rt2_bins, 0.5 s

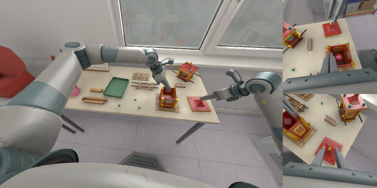R 553 -335 91, 40 23 -89, 49 -87 0, 40. L 586 -105 102, 2 -54 -84, -100 -4 0, 3. Base. Camera 131 10 565, 63 10 -77, 15 -99 0

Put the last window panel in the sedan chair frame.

0 128 128 128 128 128 128 175 128 128 121 128 128 128 255 128 128 128
